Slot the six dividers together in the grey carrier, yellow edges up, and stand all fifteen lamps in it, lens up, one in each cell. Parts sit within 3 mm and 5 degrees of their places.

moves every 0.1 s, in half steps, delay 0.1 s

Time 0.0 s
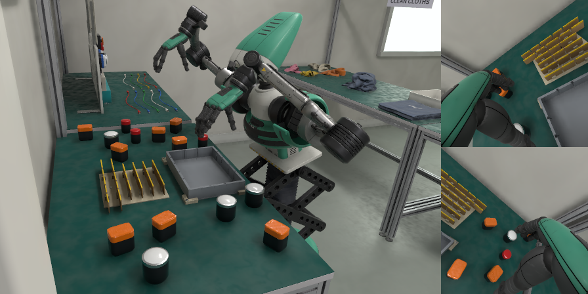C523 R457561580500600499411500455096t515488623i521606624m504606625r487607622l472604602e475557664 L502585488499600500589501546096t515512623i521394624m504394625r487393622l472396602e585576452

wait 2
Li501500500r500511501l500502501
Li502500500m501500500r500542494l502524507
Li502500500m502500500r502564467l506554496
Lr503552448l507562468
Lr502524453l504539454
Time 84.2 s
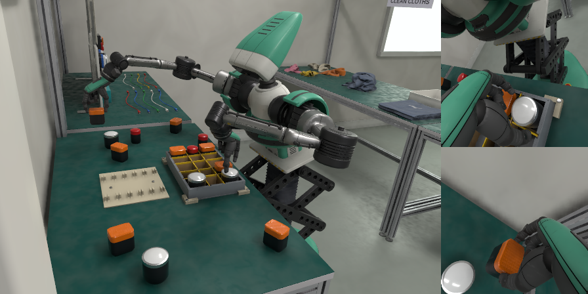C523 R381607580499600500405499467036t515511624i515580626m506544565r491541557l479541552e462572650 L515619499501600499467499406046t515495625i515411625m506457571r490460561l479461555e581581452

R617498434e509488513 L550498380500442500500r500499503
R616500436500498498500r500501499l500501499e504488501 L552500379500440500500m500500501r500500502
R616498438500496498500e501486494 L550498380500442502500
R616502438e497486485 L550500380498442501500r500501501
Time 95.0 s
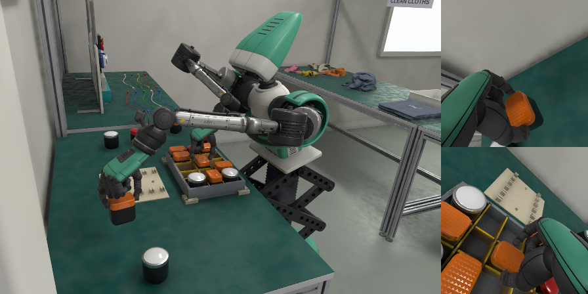C523 R491626523501600500407501462034t514513624i515580626m506544566r490542557l478541552e468552601 L449607428500600499585501553035t515488624i515419625m506456566r490460559l479460553e554570457

R472452524500498502500m500500506r500498507l501498504 L554500624500508498500e572494482
R447472549500494500500t500498500m500499505r500499505l501498503 L556502627502508499500m500499498r499499499l500499499e559496487
R421488569500492500500l501499503 L555502629502510499500e549496491
R406498582500490500500r500500502 L553498630502510499500
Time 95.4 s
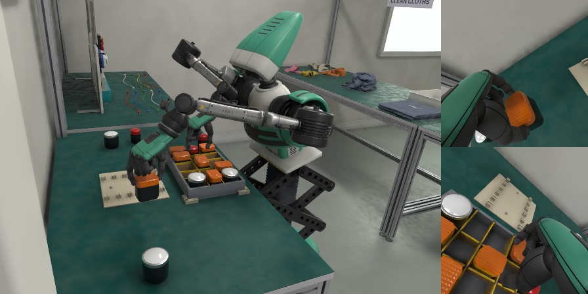C523 R486618528500600500408500461035t515512624i515581626m506544572r490540564l479538557e466550611 L458606449500600499587501549035t515488624i515419625m506456564r490459557l479460552e564569455

R403500586500490500500m500500501 L553498630500508498500t501487499r500498499l500499499
R405500586502490500500r500500501l500501501 L555500629500508498500
R406500584502492500500 L556502627502508499500
R408500583502492500500e523546619 L556500627502510499500e503480503
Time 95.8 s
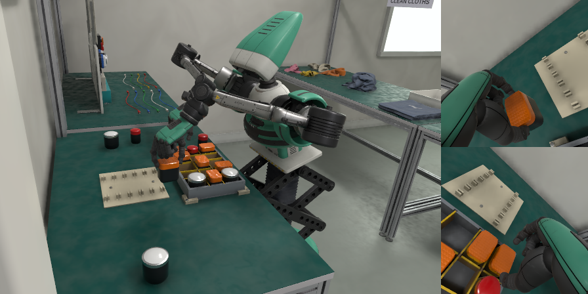C523 R466618545500600500411500455035t515512624i515581626m506544574r490540566l479538559e463558638 L469606475500600498590501544036t515488624i515419625m506455563r490457556l478459551e570568454

R406500584500490500500e533544611 L554500624502508499500
R406498584500490500500 L546508606500508498500
R406500584500490500500 L534518580
R406502582502490500500 L518518544502504499500
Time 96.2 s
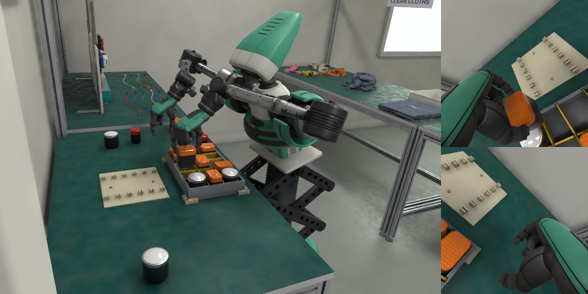C523 R447618561501600500414500449035t515512624i515581626m506544574r490540566l479539559e468567660 L479607498499600498592501539036t515488624i515419625m506455563r490457556l478458551e570565455

R406502582502490500500 L506508516
R406498582501490502500 L501500502
R408498583500490502500
R421498571500492500500
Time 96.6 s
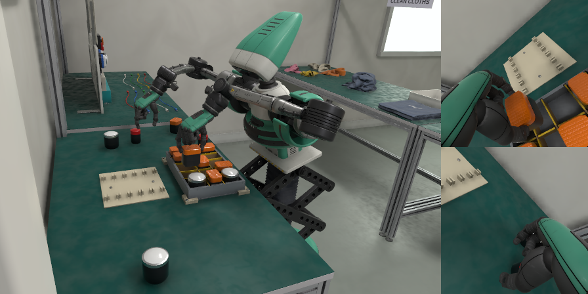C523 R426618580500600500418500442035t515512624i515581626m506544574r490540566l479539559e477578675 L482609504500600499593500537036t515488624i515419625m506455563r490457556l478458551e569564456

R439500555500494500500
R466500529
R487500511
hold
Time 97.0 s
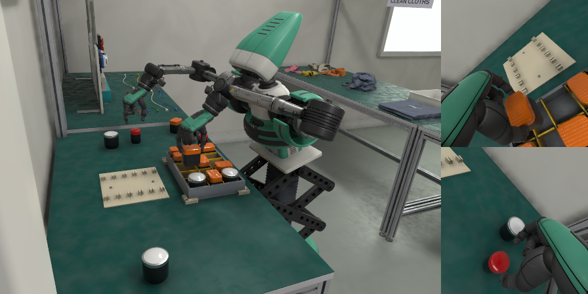C523 R415618589500600500421500439035t515512624i515581626m506544574r490540566l479539559e478580676 L482609504500600499593500537036t515488624i515419625m506455563r490457556l478458551e569564456

hold
hold
R502524500e502500500 L502512500500498500500
R502548499t500503500i500497500e503504503 L504526499
R502556500t500508500i500492500e501508502 L504544501502498500500
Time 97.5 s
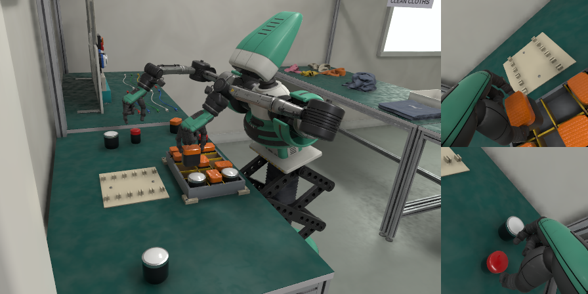C523 R415620589500600500420500439035t515512624i515581626m506544574r490540566l479539559e478580677 L482610504500600499593500538036t515488624i515419625m506455563r490457556l478458551e569564456

R500548500t500512500i500488500e500510502 L502556500
R500530500t500511500i500492500e500506500 L500560500t502487499i500512499
R500516500t500503500i500493500 L500556500
Ri501494499 L502546500
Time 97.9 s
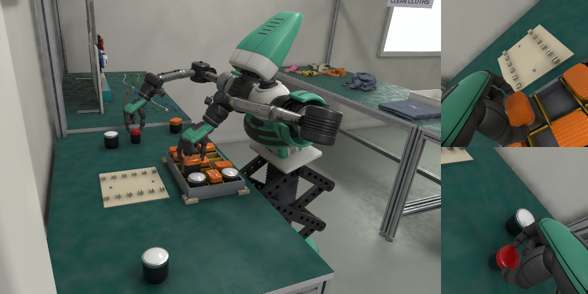C523 R415629589500600500420500439023t515520625i515573626m506544574r490540566l479539559e479582677 L482620504500600500592500539036t515488624i515419625m506455563r490457556l478458551e568568455

R500502500t501506499i501490498m500500498r500500498l500500498 L502536500t501491499i501509499
R500492500t502511498i502487497m500500497r500500497l501500497 L500522500t500497500i501503500
R502480500m500500497 L500512500t499501500i500499500
R500456500t501514497i502487497m500500497r500500497l501501497 L500504500t499501500i500499500
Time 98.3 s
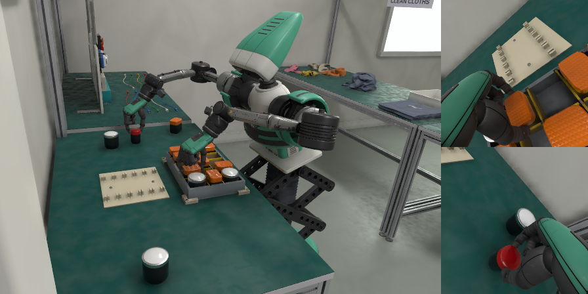C523 R415629589500600500420500439023t515519625i515571626m507544572r490540564l479539557e479581677 L482628504500600500592500539037t516488625i515418625m506455563r490457556l478458551e567571454

R502434499i501487497m500500497r500500497 Lt500502500i500498500
R506406493500498500500t500513498m500500497l500500498 L500496500t500502500i500498500
R516394483500496500500m500500497r500500497l500500498 L500488500t500506500i500494500m500500502r500501501l500501501
R546420456500492500500e488468481 L500470500t500505500i500495500m500501505r500501502
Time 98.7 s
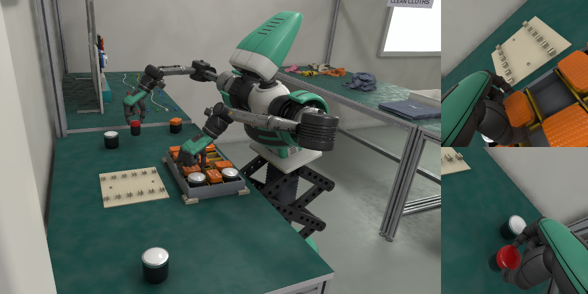C523 R415617589500600500421500439023t515520624i515571626m507544569r490540561l479540555e478579676 L482629504500600500592500539040t515490625i515416625m506455563r490457556l478458551e567571454

R575462428502486500500m500500497r500501497l500501498e485468478 L501454496t500502500i500498500m500502507r500502506l501502505
R592492411502482500500e480468471 L498448481500498500500t500502500i500498500m500501507r500501504l501501504
R592498407500482500500m500500497r500501498l500501498 L496454458m500500506r500503505
R592500407499484498500 L490472421500494500500r500502503l501501503
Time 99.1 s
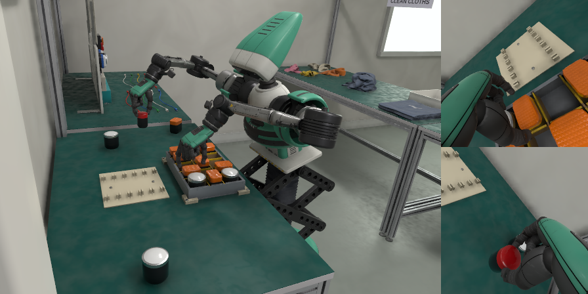C523 R428607577499600501426500433023t515519625i514571626m507544565r490541558l478541552e475573672 L482621503500600500592500539045t515495625i515412625m506457570r490459560l479460555e569569454

R592500407499484498500 L488490388500492500500m500500503r500501503e549520493
R594500408500482500500m500501499r500501499l500501500e471458440 L486500369498490500500r500500502l500501503e550524496
R594498408500482500500e473454432 L485500367498492500500l500500502e542522496
R594498408500482500500e476454422 L486500369500492500500r500499501e528520494
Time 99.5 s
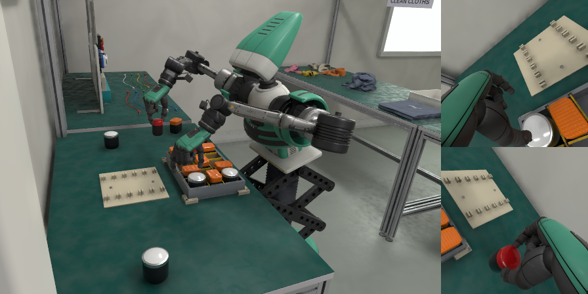C523 R447607558500600501434500424023t515519625i514571626m507544564r490541557l478541551e469566662 L480617483500600500590500543047t515496625i515410625m506457574r490461564l479461558e578572453

R592500407498482500500r499501499e478458414 L486500369500490502500r500499501e521516497
R592500407498482500500e483458407 L484500369498490501500r500499501e510512500
R592498407498482500500 L485498367498490501500l500500501e500508498
R594498408500482500500 L484500369498492500500e490504500
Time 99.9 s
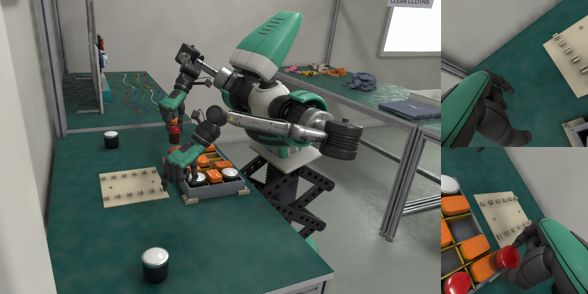C523 R466607539500600501444500417023t515519625i514571626m507545563r490542556l478542551e465557644 L477617456500600500587500549047t515496625i515410625m506457574r490460565l479461559e582576452

R594498408498482500500 L484500369500492500500e480498499
R592500409498484500500 L484500369498490501500
R589500413498484500500 L484498369498490501500
R575510428500486500500 L486498369498490501500
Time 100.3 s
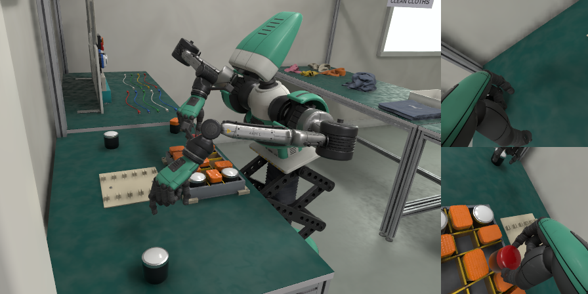C523 R485607521500600500455500411023t515519625i514571626m507545563r489542556l478542551e465550623 L474618430501600500584499554047t515496625i515410625m506457574r490460566l478461560e579576452

R554516447498490500500e514496435 L485498373498492501500
R527514472498494500500 L485498393498492501500
L486498421498494500500
L491496459
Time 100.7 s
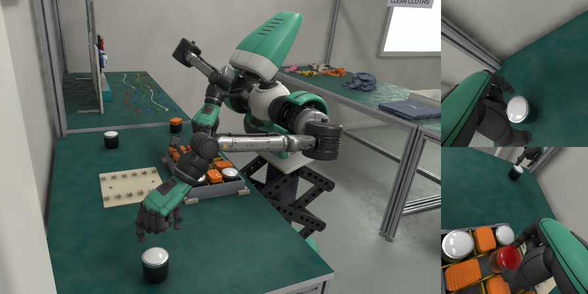C523 R497610509500600501462500408023t515519625i514571626m507545563r489542556l478542551e468549608 L471618404500600500581500559047t515496625i515410625m506457574r490460566l478461560e568576453

L497498487
hold
hold
hold
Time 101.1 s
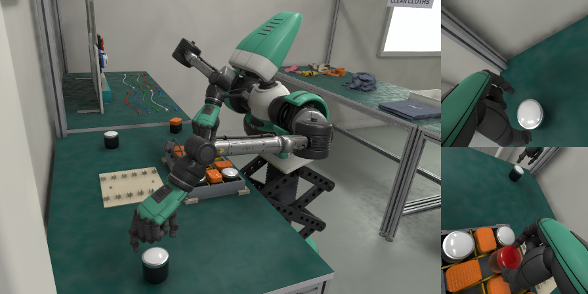C523 R497610509500600500462500407023t515519625i514571626m507545563r489542556l478542551e468549608 L470617399501600500580500560047t515496625i515410625m506457574r490460566l478461560e564577453

R500512502500500498500 L498524500e502502500
R500526502 L499548498t500498500i500503500e500510498
R500544500 L500558498t500493500i500508500e502512499
R500554498 L500548498t500489500i500512500e504514499
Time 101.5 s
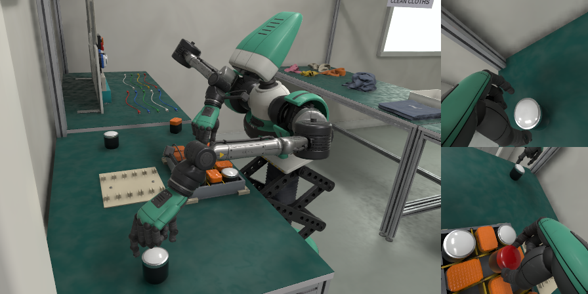C523 R497613510501600500462500407023t515519625i514571626m507545563r489542556l478542551e467551608 L470624398501600499580500560046t515495625i515412625m506457574r490460566l478461560e564578453

R500558500 L500528500500500502500t500489500i500511500
R501560502 L501520502t500502500i500505500
R500548500t499513497r500501500 Lt500500499
R498536500t500510498i502490498 Lt500495499i501508499m500500498r500500499l500499498
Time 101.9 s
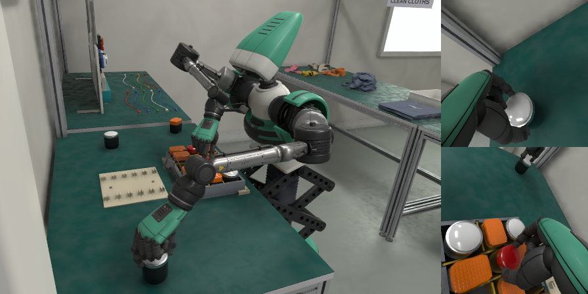C523 R497625509501600500462501407023t515519625i514571626m507545563r489542556l478542551e465555605 L470629398500600499580501560037t515490625i514419625m506457574r490460566l478461560e564579453

R500520500t500503500i501497500r500500499 Lt501488499i502511499m500500497r500500497l501500497
R500512500t501499500i500501500r500499500 Lt501488500m500500497l501499497
Rt501499500 L500488500t501486499i501512499m500500497r500500497l501499497
R500500500t501498500i500502500 L500476500m500500497r500500497
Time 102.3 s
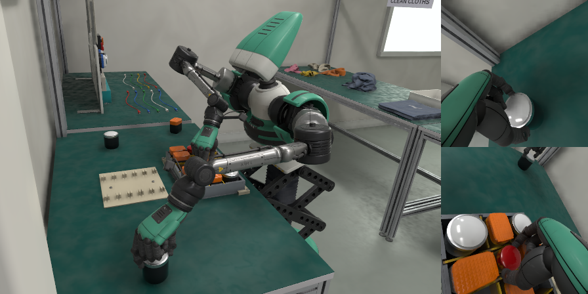C523 R496629509501600500462501407025t514518625i515572626m507545563r490543556l478542551e465556604 L470630398500600499580500560036t515489624i515420625m506457572r490460563l479461557e564579453

R500494502t501498500i500502500 L500452500m500500497l500500498
R501486502t500495500i500507500m500500502r500500501l500499501 L501430502t501488499i501513498m500500497r500500497l500500498
R501470502t500494500i500508500m500499506r500498503l500500503 L503402513500498500500
R501456504t500501500i500502500r500499506l500499504e510478511 L507392531500496500500m500500497r500499497l500499498
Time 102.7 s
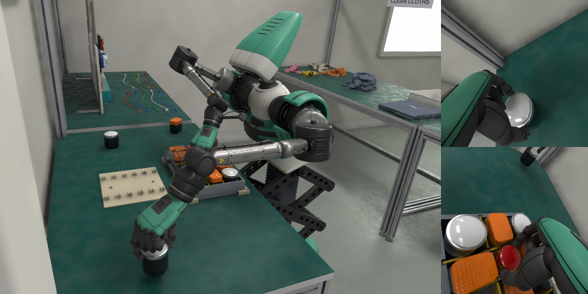C523 R497628509501600500462501407031t515514625i515577626m507545564r490542557l478542552e465555605 L470619398500600499580500560035t515489624i515420625m506457568r490460560l479460554e564576453

R493450519t500497500i500504500m500500506r500499504l501498506 L516420570500492500500
R484454541t500493500i500508500m500500506r500500503 L529464608500488500500m500500497l500499498e567482496
R455472574t500490500i500511500r500500502l500500502 L534494632500486500500i501512499r499499498
R431486598r500500502l500500502 L534500638500484500500
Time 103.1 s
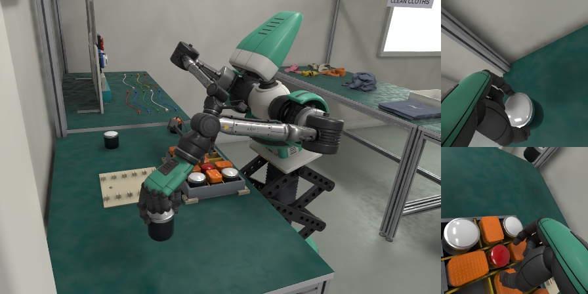C523 R495620513501600500462500408037t515511625i515582626m507544571r490540562l478540557e465552611 L473606411500600499577501564035t516489624i515421625m506457565r490459558l479459552e572572453

R423500615r500500502e490528644 L534502638502484499500t500488499m500499499l500499499
R429502623502498500500r500500502l501499502e505534649 L533500638502484499500
R439500625r500500502e519544651 L535498636502486499500t500487499m500499499r500498499
R446498629r500500502e533560652 L535498636502486499500
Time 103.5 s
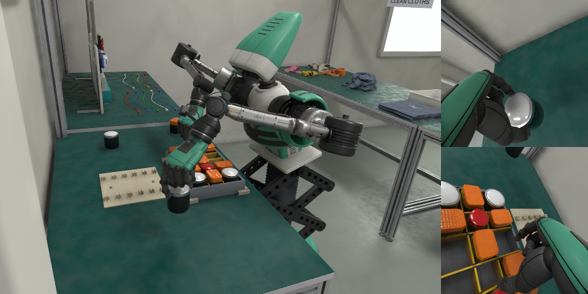C523 R479618537500600500463500407048t515504625i515590626m507544574r490540565l478539560e464560646 L481607441500600499568501573036t515489624i515420625m506456563r490458556l478458551e583573453

R450500632e552568650 L537498637502484499500
R453502635e570578643 L534502638500484498500
R457500636502498499500 L535500636500484498500
R461500637 L535500636502486499500e458456512
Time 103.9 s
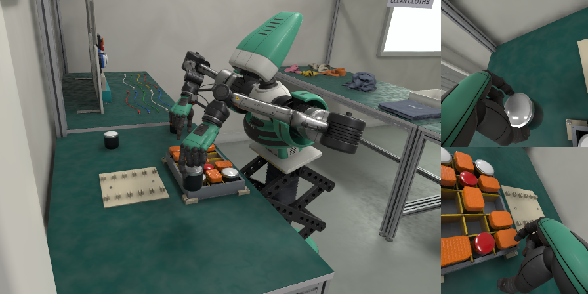C523 R469618563500600499463499407048t515504625i515590626m507544574r490540566l479539560e477576675 L488606468499600498560502580036t515489624i515420625m506455563r490457555l478458551e580569454

R463502637 L535500636503486497500e442448519
R465500638502498500500 L535500636501484496500e430440524
R466500640 L535500636500484498500e417440536
R466500640 L535500636502484499500e410438548
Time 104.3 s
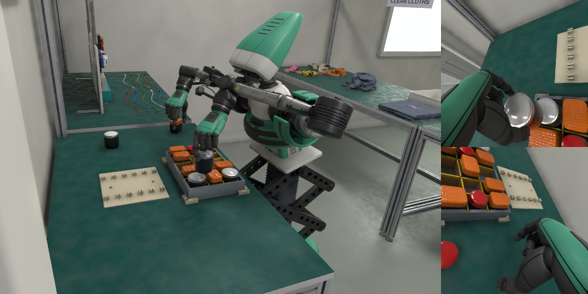C523 R462618587500600499463499407048t515504625i515590626m507544574r490540566l479539560e494591688 L494606492500600499552501585036t515489624i515420625m506455563r490457555l478458551e571561457

R468500640 L535500636502486499500e405436561
R469498638502498500500 L532500631502486499500e405436576
R477500620 L527510611500488498500
R486502593 L521518581503490497500
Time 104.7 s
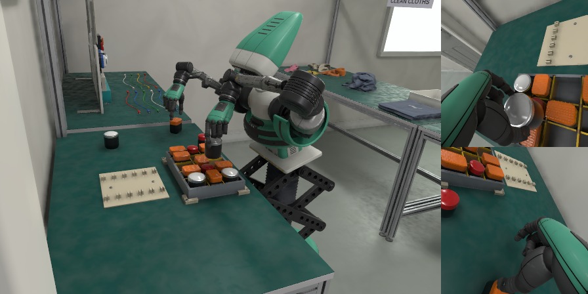C523 R456618615499600499464499407048t515504625i515590626m507544574r490540566l479539560e514606693 L501606518499600499543502590036t515489624i515420625m506455563r490457555l478458551e554548468

R494500552 L512516544
R497498520
hold
hold
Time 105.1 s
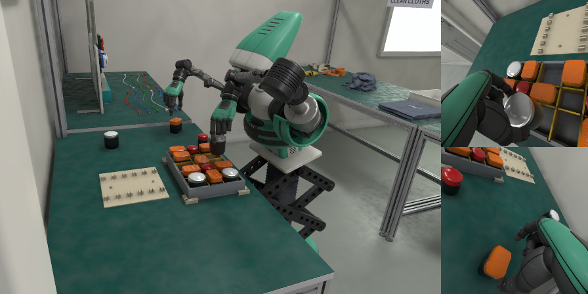C523 R454618627499600500464500407048t515504625i515590626m507544574r490540566l479539560e520610693 L504609529500600499539500592036t515489624i515420625m506455563r490457555l478458551e545544476

hold
R500524500e511512498 L502512500501500502500
R500550500500502500500t500502500e525516498 L504528499503500503500
R500558500t500507500i500494500e528518496 L504544499503500503500
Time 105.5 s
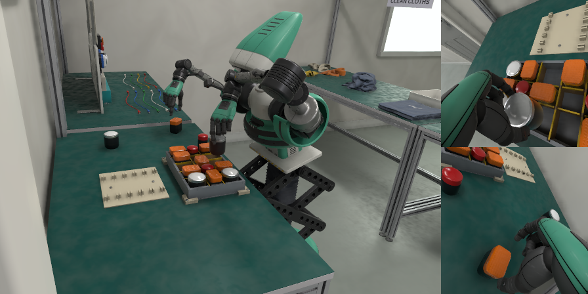C523 R454621627499600500464500407048t515504625i515590626m507544574r490540566l479539560e522611693 L504611529500600500539500592036t515489624i515420625m506455563r490457555l478458551e544546475

R500546500t500511500i500491500 L502552499
R502530500t500511500i500491500 L502558500
R502518500t500503500i500491500 L502558500
Ri500499500l500500499 L502548500
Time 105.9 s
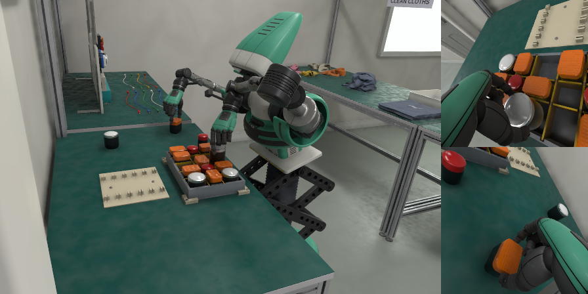C523 R454629627499600500464500407037t515512625i515583626m507544574r490540566l479539560e525613692 L504620529499600501539499592036t515489624i515420625m506455563r490457555l478458551e541548475

R500500500t501505499i501495499m500500498r500500498l500500498 L500536500t500491499i501510499
R500490500t501510499i502492499m500500497r500500497l501500497 L500522500t500497500i500503500
R500478500m500500497 L500510500t500501500i500499500
R500456500t500513499i501488499m500500497r500500497l501501497 L502504500t500501500
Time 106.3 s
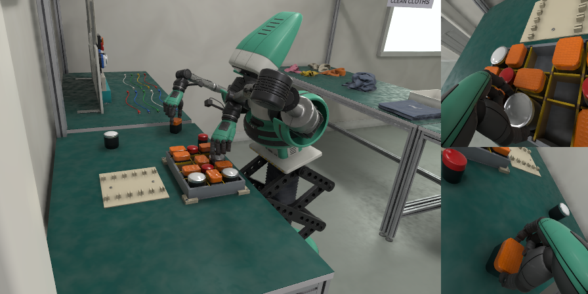C523 R454629627499600500464500407036t515512624i515582625m507544572r490540564l479539558e525612692 L504628529499600502539499592037t515489624i515420625m506455563r490457555l478458551e537551476

R500434498m500500497r500500497e465490500 L502500500t500502500i500498500
R504406493500494500500m500500497l500500498e448480502 L500496500t500502500i500498500
R511392480500484500500m500500497r500500497l500500498e434464500 L500488500t500505500i500493500m500500502r500501501l500501501e508490500
R526422451500462500500e434456500 L500470500m500501506r500501502l501502504
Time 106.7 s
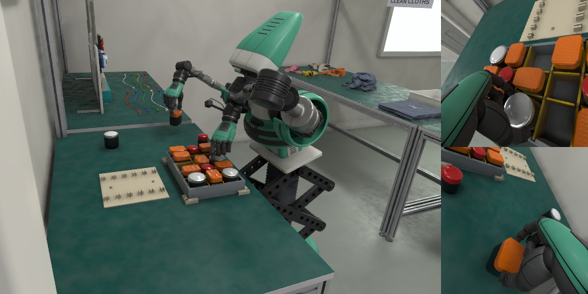C523 R454617627499600500465500406035t515513624i515582625m507544568r490540561l479540555e519610693 L504629529499600501539499592040t515492624i514418625m506455563r490457555l478458551e537551476

R542464422500440500500t501512499m500500497r500501497l500501498e434454494 L500452498500502500500t500503500r500502506l500501503
R550494405500426498500e432454492 L498448493500510500500m500500506r500501504l501502505
R551500401500422498500m500500497r500501498l500501498 L490450481500524500500m500500506r500502506l500501503
R551500401499422498500 L464462460500546498500r500501505l500500503
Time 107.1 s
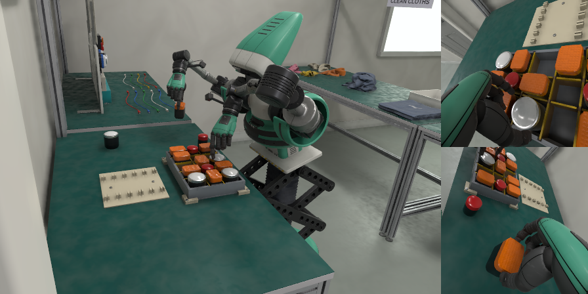C523 R461607614499600500500500400035t515513624i515582625m507544565r490541558l478540553e505601692 L504621529499600502541499591047t515496624i514412625m506456569r490459560l478460555e542548475

R553500402498422500500 L442474441500564498500l500500502
R553500402498424500500m500501499r500501499l500501499 L442484433500574500500m500500501e595556430
R551502401498424500500 L455484438500576502500m500500501r500500501l501500501e603556439
R553500402499422498500 L470484445499576504500r500500501l501500501
